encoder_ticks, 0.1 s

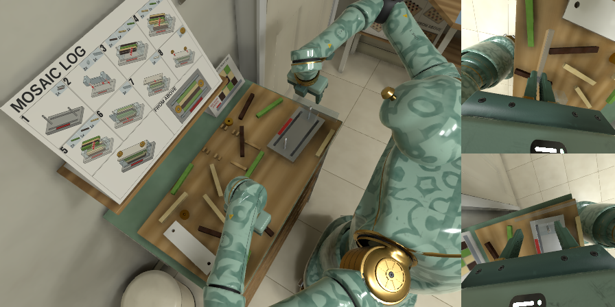R joints 122 41 -101 118 -125 127 -56, 450 -217 138, -3 -29 -96, -100 9 1, 64. L joints 122 61 -103 133 131 -105 10, 399 242 107, -1 1 -100, 100 -5 -1, 7. Torso joints 208. Base. Camera 248 451 972, 32 -38 -87, -84 -54 -7
3436,2520,902,3385,620,3491,1413,64,3438,2747,871,3563,3536,859,2167,7,208,0,0,2048

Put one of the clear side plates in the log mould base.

3437,2598,934,3341,655,3441,1332,64,3437,2601,888,3540,3538,905,2260,0,208,0,0,2048
